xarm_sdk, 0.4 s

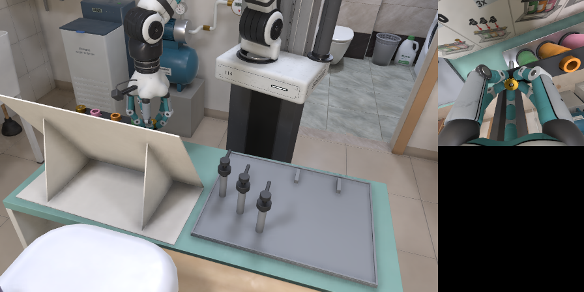R 536 -80 126, 0 0 -100, -87 -50 0, 27, tips 0 -20 144, 20 -7 146, 13 18 146, -13 18 147, -19 -6 146. Base. Camera 1134 447 634, -71 -38 -60, -50 86 5
arm.set_servo_cartesian([536.4, -79.9, 126.4, -179.8, -0.1, -60.2])
arm.set_gripper_position(144)
arm.move_thumb(0.0, -20.4, 144.4)
arm.move_index(19.6, -6.5, 146.0)
arm.move_middle(12.7, 17.6, 146.0)
arm.move_ring(-13.3, 17.6, 147.0)
arm.move_little(-19.4, -6.3, 146.1)
base.move(0.0, 0.0, 0.0)

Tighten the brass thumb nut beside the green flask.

arm.set_servo_cartesian([535.7, -79.9, 133.4, -179.9, -0.1, -42.3])
arm.set_gripper_position(151)
arm.move_thumb(0.0, -20.2, 144.4)
arm.move_index(21.4, -7.5, 146.4)
arm.move_middle(13.4, 18.7, 145.3)
arm.move_ring(-13.3, 17.6, 146.0)
arm.move_little(-20.0, -6.8, 145.6)
